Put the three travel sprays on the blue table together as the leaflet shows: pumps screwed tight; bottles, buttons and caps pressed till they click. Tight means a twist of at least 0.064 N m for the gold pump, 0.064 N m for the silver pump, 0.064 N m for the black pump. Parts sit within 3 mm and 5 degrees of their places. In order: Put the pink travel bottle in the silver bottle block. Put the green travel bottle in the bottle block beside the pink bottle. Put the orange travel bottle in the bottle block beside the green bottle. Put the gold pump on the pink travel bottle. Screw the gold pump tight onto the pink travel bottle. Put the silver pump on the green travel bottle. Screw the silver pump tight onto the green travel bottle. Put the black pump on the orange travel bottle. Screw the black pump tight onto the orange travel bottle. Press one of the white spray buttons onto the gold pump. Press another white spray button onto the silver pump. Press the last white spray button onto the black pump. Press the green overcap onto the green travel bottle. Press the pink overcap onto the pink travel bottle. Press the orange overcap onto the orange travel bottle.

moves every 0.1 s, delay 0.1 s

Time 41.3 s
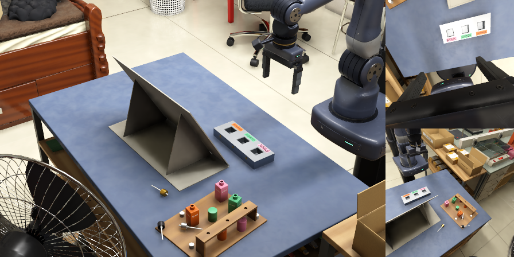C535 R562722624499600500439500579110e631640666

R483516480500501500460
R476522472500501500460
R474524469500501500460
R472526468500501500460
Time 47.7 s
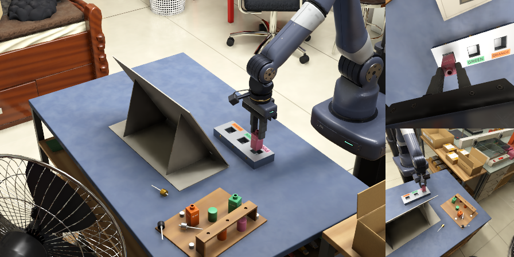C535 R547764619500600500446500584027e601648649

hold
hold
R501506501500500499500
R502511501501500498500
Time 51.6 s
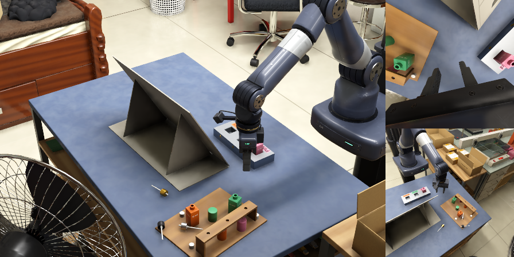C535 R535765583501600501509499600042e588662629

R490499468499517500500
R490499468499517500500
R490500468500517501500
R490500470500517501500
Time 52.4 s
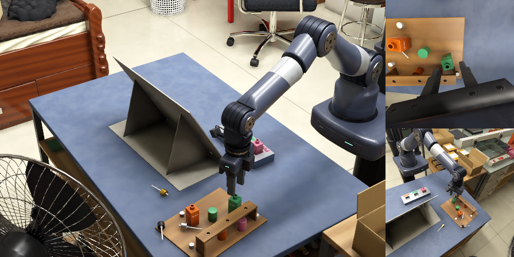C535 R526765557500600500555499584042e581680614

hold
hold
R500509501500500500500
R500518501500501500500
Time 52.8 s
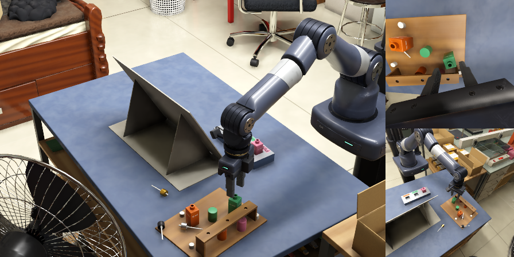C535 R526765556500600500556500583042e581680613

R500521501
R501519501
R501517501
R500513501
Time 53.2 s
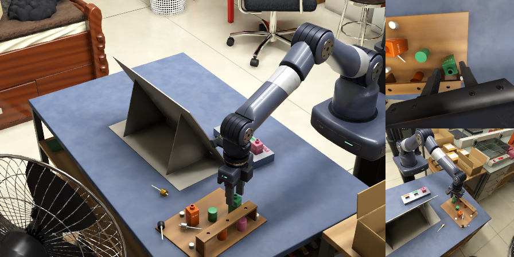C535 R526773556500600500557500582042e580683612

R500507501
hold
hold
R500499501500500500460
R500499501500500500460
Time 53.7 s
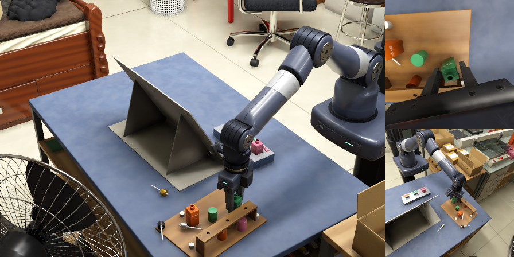C535 R526777556500600500557500582042e579685611

R500499501500500500460
R501499501500500500467
hold
hold
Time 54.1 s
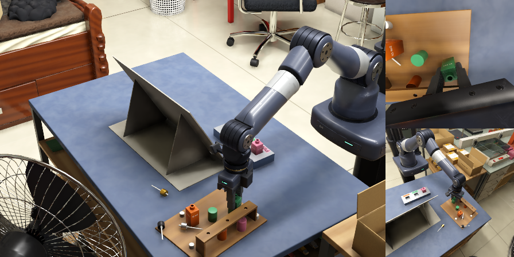C535 R525777556500600500557500582027e579685611

R500499501
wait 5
R501498501
hold
hold
hold
R500484502
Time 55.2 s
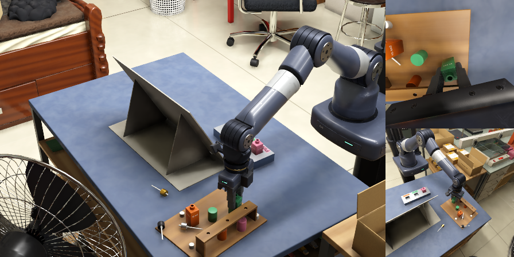C535 R526777556500600500557500582027e579685611

R501468505500501500500
R502460516500504501500
R504463529500506500500
R506471540500506500500
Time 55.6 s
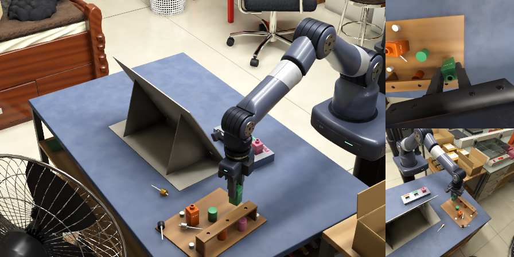C535 R526766559500600500559500581027e582678615

R507481547500506500500
R507489551500507499500
R507495552500507499500
R508499551501507500500
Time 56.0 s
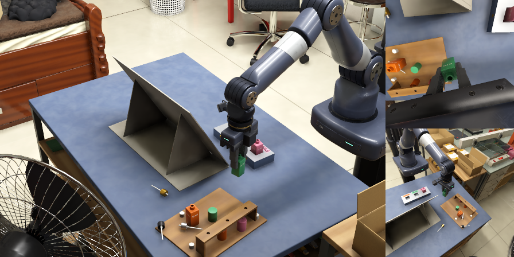C535 R529757578500600499567501575027e587663628

R508499551501507500500
R508499551500506500500
R508499552500506500500
R508500551501507500500
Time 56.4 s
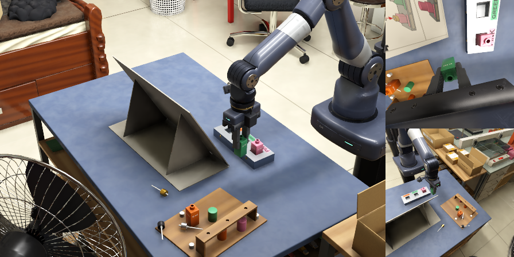C535 R533757601500600499574500567027e592655640

R507503551501507500500
R507509550500507500500
R507515545500506500500
R506519535501505500500
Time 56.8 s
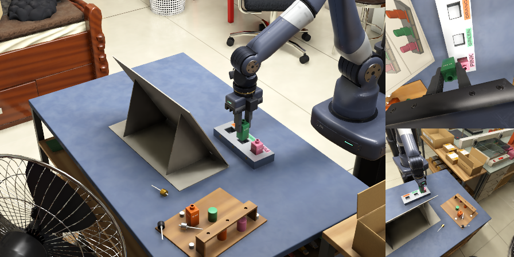C535 R536759623500600499580501559027e597650651

R504520523501504500500
R502513511
hold
hold
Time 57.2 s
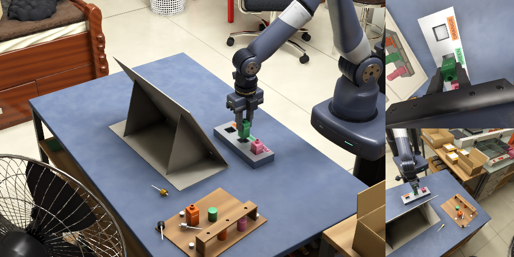C535 R538767633500600500584500555027e594650654

hold
hold
hold
R500500500
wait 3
R500506501
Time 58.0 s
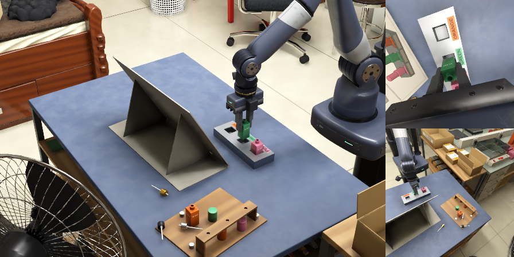C535 R538767633500600500584500555027e594650654

R500513501499501500500
R500513501
R500510501500500500500
R501511501
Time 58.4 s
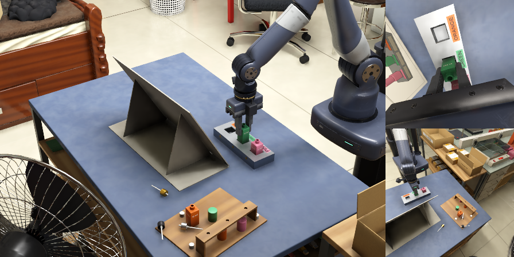C535 R538772634500600499584500554027e592652653

R501513500
R500511500
R500507500
R500507501
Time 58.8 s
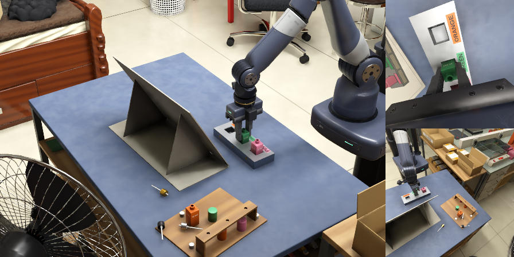C535 R538776634500600500584500554027e588654652

R500509501
R500509500
hold
hold
R500503500
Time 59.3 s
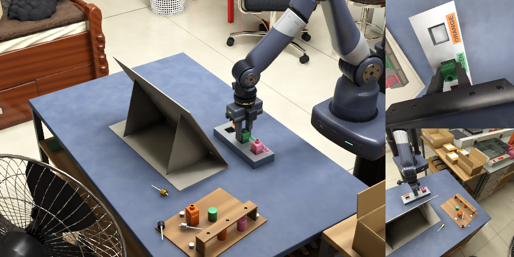C535 R538777634500600500584500554027e588654652

R500498500
R500497500
hold
hold
R500498500500500500515
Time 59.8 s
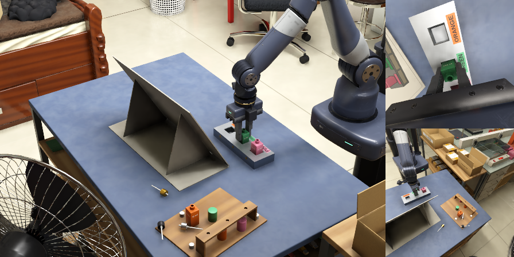C535 R538777634500600500584500554027e589654652

R500499500
hold
hold
hold
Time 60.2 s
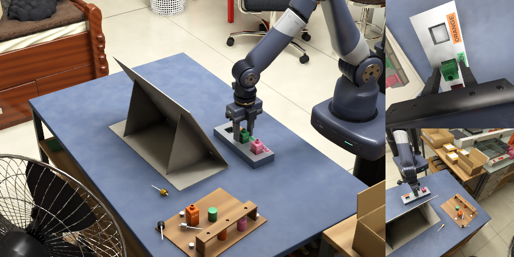C535 R537776633500600500584500554042e588654652

hold
R500484501
R500470499500499500500
R498471487499494501500
R496482474499489501500
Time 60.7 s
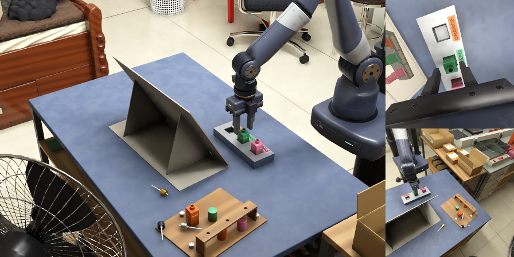C535 R537768633499600499583501556042e593651653

R495492466499485502500
R494498464499483503500
R493500464499483503500
R492500463499482503500
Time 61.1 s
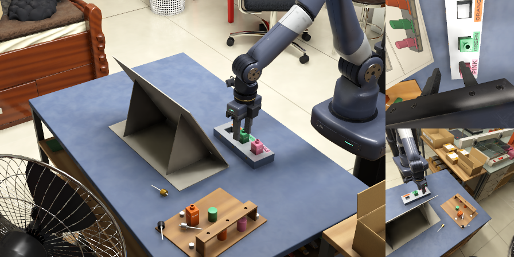C535 R534765618496600498568504573042e594651648

R491500463499482503500
R490500464499482503500
R489500464499483503500
R488499465499483504500
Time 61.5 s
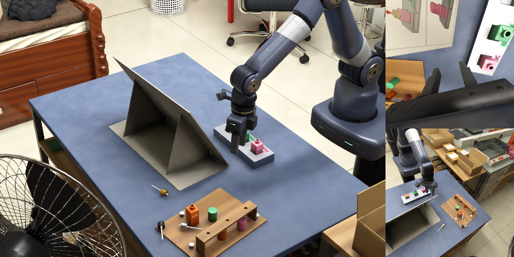C535 R530765601493600496545507589042e591655641

R486499465499482504500
R486500466499482504500
R485500466500482504500
R483499467500483504500
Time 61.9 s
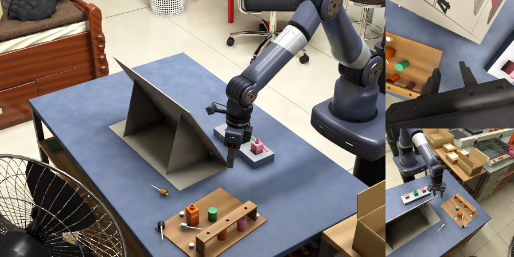C535 R524765586489599493519509598042e587661633

R482500466500483504500
R482500467500483504500
R481499468501482505500
R480499469501482505500
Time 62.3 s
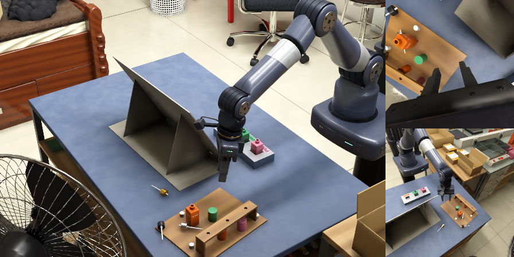C535 R516765571485598491492508599042e583669625

R479500469501483504500
R478500470501483505500
R477499471501483505500
R478499472501484505500
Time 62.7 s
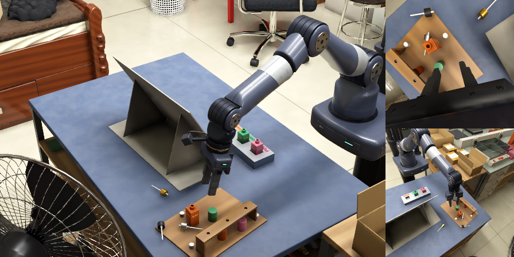C535 R506765557481598489466504594042e577680618

R481500476501486504500
R485499482500489503500
R492499491500494502500
hold
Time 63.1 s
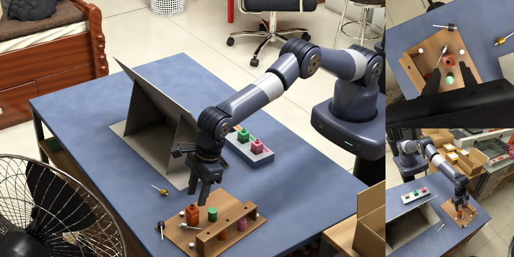C535 R498765547479597487448500586042e572694612

hold
hold
R500499501
hold
R499504500
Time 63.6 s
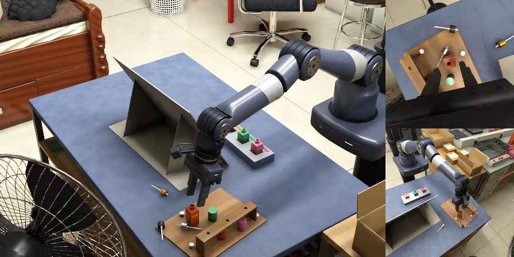C535 R498765547478597487448500585042e572695611

R497513499
R496518498
R496518498
R497517499
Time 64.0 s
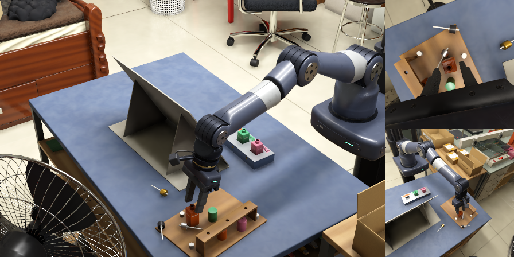C535 R496771546478597487448500585042e571699610

R497514499
R498509500
R499504500
R500500501
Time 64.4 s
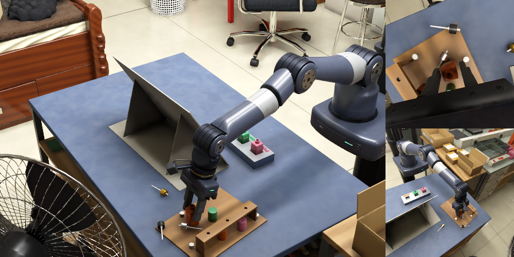C535 R495777545478597487448500585042e569704609

hold
R501499501500501500460
R501499501500501500460
R501499501500500500462
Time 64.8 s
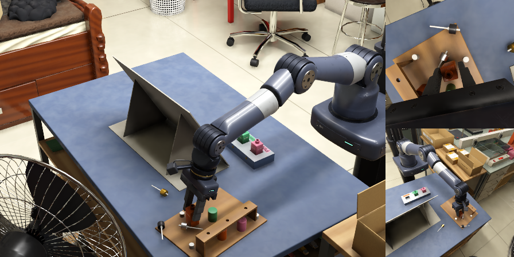C535 R495777545478597487449500586033e569704609

hold
hold
hold
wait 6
R501483502
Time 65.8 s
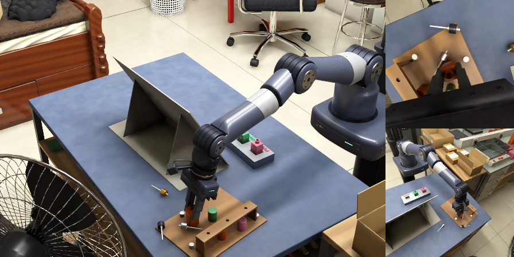C535 R495777545478597487449500586027e569704609

R502467505
R507460514
R514464525
R522471533
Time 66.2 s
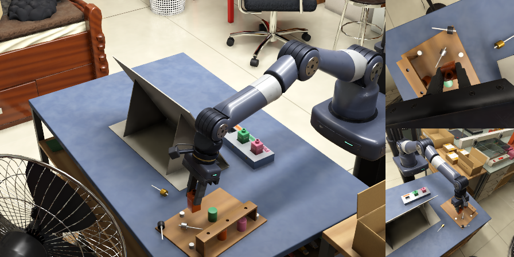C535 R497764549478597487448500586027e571695612

R529481538500499500500
R532491540
R533496541
R532499542
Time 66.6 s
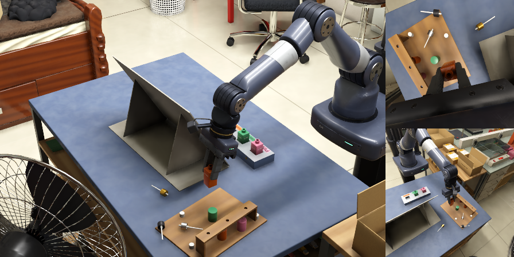C535 R510757566478596486448500585027e581671623

R529499543
R526499546
R523499547
R519499548
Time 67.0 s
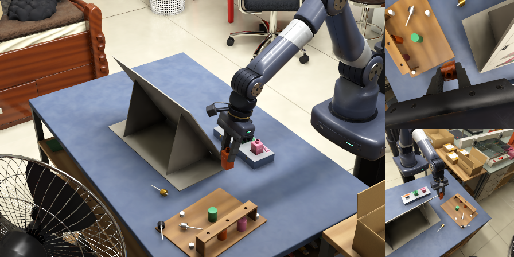C535 R522757585478596486448500585027e591658635

R515499549
R510499551500499500500
R507499551
R503500552
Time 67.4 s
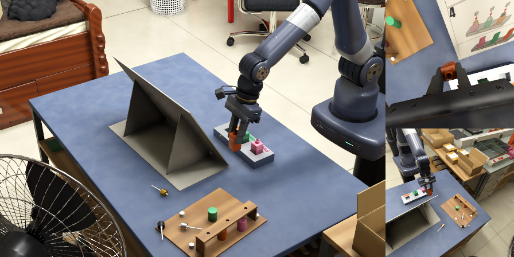C535 R528757606478596486447500585027e598650646

R500500552
R497500552
R495502550
R496509549
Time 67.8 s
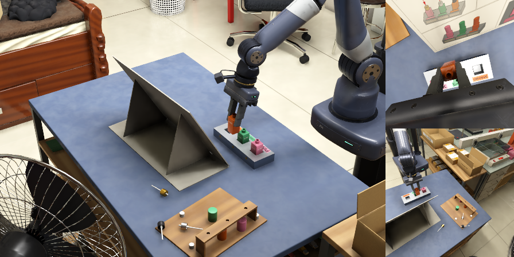C535 R528758629478596486447500585027e602646656

R498517546
R500521535501499499500
R502520522
R502512511500500500500
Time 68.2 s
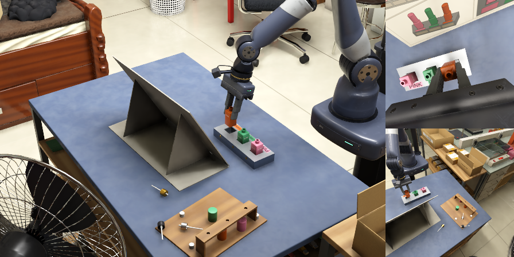C535 R528765646479597486446500584027e598647662

R501504504
hold
hold
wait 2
R500500499
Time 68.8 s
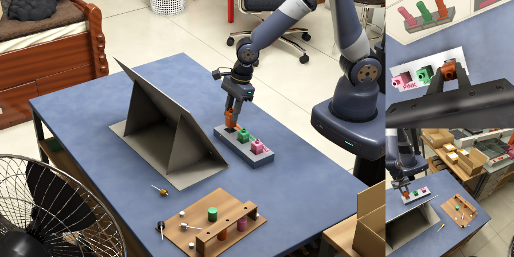C535 R528767648479597486446500584027e596648663

hold
hold
hold
R500506500501500500500
R500513500
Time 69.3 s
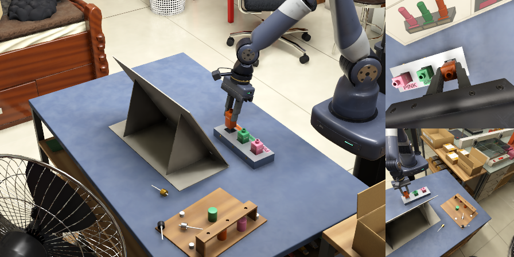C535 R528767648479597486446500584027e596648663

R500513500
R500509501
R501511501
R501513500
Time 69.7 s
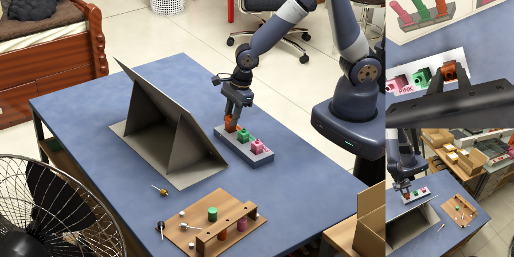C535 R528773648479597487446500584027e592650662

R501511500
R500507500
R500507500
R500509500
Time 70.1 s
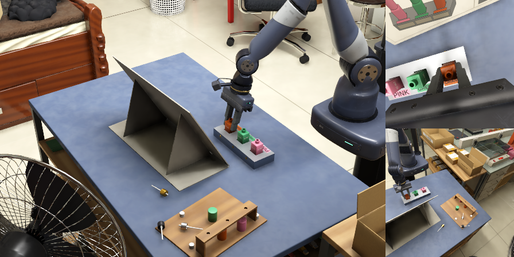C535 R528777648479597487446500584027e589652662

hold
hold
R500503500
R501499501
R501497501
